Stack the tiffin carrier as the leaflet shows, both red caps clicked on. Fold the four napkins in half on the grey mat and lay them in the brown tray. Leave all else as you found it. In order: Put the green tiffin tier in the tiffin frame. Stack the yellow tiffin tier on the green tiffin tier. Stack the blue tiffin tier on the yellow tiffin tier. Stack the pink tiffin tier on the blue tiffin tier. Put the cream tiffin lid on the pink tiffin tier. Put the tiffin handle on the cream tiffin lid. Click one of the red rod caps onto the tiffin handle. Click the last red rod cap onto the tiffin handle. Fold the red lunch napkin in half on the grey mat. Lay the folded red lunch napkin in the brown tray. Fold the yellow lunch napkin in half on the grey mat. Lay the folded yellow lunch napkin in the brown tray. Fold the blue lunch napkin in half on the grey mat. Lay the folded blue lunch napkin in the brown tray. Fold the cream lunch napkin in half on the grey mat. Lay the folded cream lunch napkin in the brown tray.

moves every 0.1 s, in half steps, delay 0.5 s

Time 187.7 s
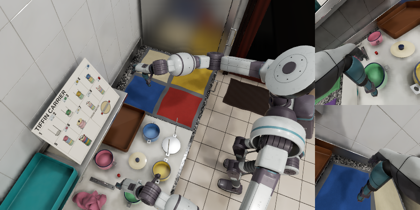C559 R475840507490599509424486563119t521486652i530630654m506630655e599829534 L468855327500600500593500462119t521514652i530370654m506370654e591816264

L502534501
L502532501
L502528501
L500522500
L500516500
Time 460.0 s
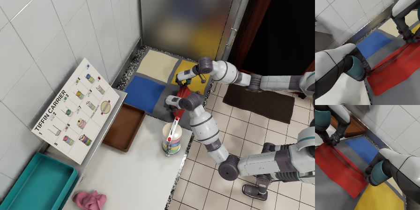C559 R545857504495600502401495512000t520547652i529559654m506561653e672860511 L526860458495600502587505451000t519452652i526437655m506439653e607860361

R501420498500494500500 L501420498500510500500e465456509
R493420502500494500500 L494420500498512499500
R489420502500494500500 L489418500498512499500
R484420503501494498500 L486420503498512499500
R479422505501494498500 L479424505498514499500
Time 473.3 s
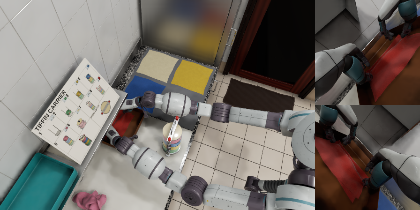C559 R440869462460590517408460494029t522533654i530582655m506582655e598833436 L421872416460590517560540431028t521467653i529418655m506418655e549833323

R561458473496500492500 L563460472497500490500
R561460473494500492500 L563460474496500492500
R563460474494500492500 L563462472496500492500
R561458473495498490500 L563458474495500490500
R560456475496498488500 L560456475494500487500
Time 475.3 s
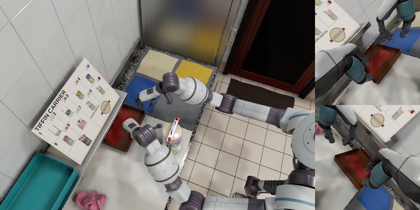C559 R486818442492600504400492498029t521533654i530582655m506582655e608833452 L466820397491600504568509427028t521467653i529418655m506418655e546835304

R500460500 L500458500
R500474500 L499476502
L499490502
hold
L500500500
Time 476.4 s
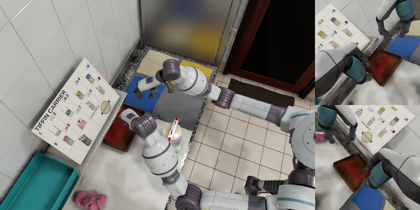C559 R486794442492600503400492498029t521533654i530582655m506582655e600817453 L467797397492600503568508427028t521467653i529418655m506418655e540819309

B473470465
B470466461
B469465460
B469466460
B471469463
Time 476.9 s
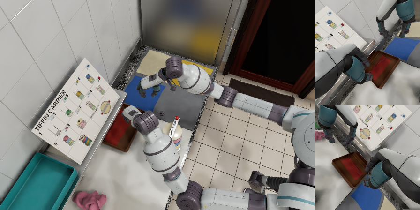C559 R492795449493600504400493501029t521533654i530582655m506582655e607817457 L471798404493600504566508425028t521467653i529418655m506418655e543819316

B475473467
B480478474
L495502496500500500500 B487484482
B493492491
hold
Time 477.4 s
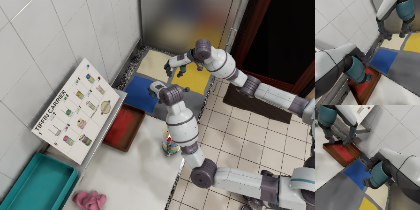C559 R531794483493600505401492514029t521533654i530582655m506582655e645817476 L505797442492600505556508417028t521467653i529418655m506418655e563819344

hold
hold
hold
hold
hold
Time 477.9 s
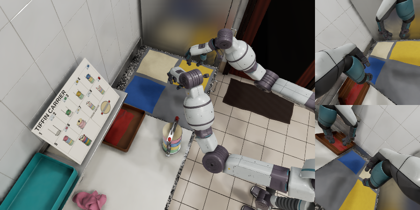C559 R558794502492600505403491522029t521533654i530582655m506582655e670817484 L528796463492600505549508413028t521467653i529418655m506418655e577819360

hold
hold
hold
hold
R505508510500502500500i500501500m500501500 L506506508500498500500t500501500i500499500m500499500
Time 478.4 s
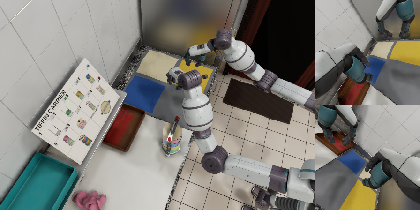C559 R556794501493600505403492522029t521533654i530582655m506582655e670817484 L527797462493600505549508413028t521467653i529418655m506418655e577819359

R508516520500504500500 L513516517500496500500
R513530534498508499500 L521530531500494500500e499504497
R516538544498512499500 L524538540498492499500e499502496
R520550556498514499500 L528546546499490497500e507508509
R523552561498514499500 L535552555501490498500e512510515
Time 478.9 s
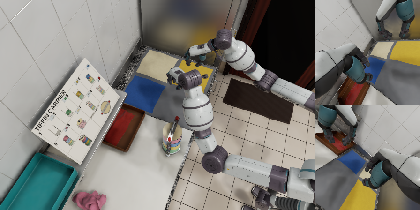C559 R556794501493600505403492522029t521533654i530582655m506582655e670817484 L527797462493600505549508413028t521467653i529418655m506418655e577819359

R525556566498516499500 L539556558501490498500e509506512
R525556566498516499500 L537552558501488498500e502496507
R525558562498516499500 L537554556499488497500e503494510
R526558563498516499500 L535556555499488497500e513504522
R526554564500516500500 L535554555501490498500e525514532
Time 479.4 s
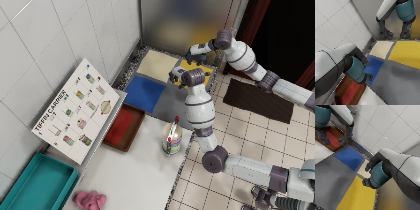C559 R560802509494600505405493530030t521533654i530583655m506583655e674821486 L532804470493600504554507416030t521467653i529417655m506417655e578820361

R525556566500516500500 L539556558501490498500e531520539
R523558566498516499500 L537556558501488498500
R524556564498516499500 L537556558501486498500
R523558561498520499500 L534558554501484498500
R523558561498522499500 L534558553498486499500
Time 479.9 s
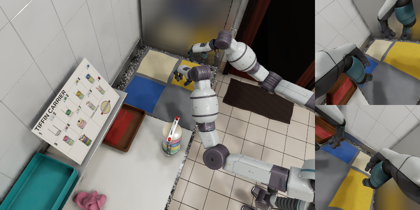C559 R566816526495600503410494543030t521533654i530583655m506583655e682827488 L541818484495600502562505422030t521467653i529417655m506417655e580820364

R522562559498518499500 L531564551498490499500
R520564556500514500500 L526568547500494500500
R516572550501508498500 L517574540501496498500
R511574546 L512576536
R506578538501500498500 L506580532501500498500e521514514
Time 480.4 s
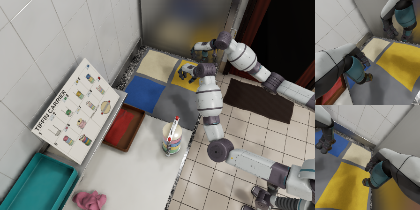C559 R572830542496600502417496556030t521533654i530583655m506583655e689832490 L551832499497600502571504429030t521467653i529417655m506417655e588825375

R502582530 L503582527e509504505
R500576523501500498500 L499576521501500498500e499496502
R498566518 L496564516e503500503
R500550513 L499550510501500498500e503502503
R499536508500500500500 L499534508e501500503
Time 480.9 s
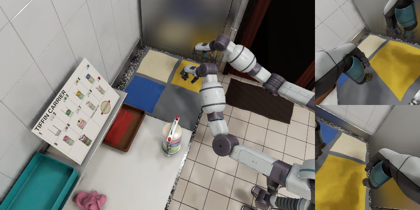C559 R576847556498600501423498564030t521533654i530583655m506583655e692835490 L556850510498600501574502433030t521467653i529417655m506417655e597829383

R502516505 L501518504500500500500e497496501
R499506502
hold
hold
hold
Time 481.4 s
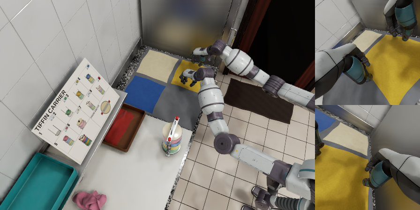C559 R576865562499600501423499564030t521533654i530583655m506583655e692838488 L557868515500600500574501433030t521467653i529417655m506417655e599829385

hold
R503510499 L499510502
R503522497 L501522504e497496501
R503532497498502499500 L501530504e496494501
R503530497 L498526506e496492501
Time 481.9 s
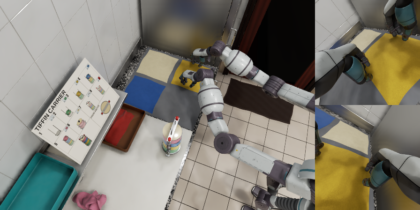C559 R576867563499600500423499564030t521533654i530583655m506583655e692838488 L557870515499600500574501433030t521467653i529417655m506417655e598829385

L499516504
R501506498
hold
hold
hold
R500502500 L500502500
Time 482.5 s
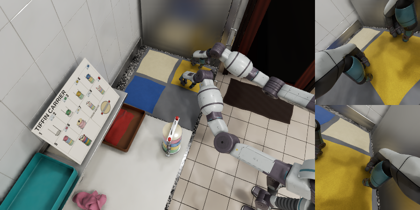C559 R577872562499600500424500565030t521533654i530583655m506583655e693840487 L557875516499600500574500433030t521467653i529417655m506417655e598828385

R500504500 L500504500
R500506500 L500506500
R500508500t500499500
R500510500
L500508500
R500510500501500498500
Rt501499500
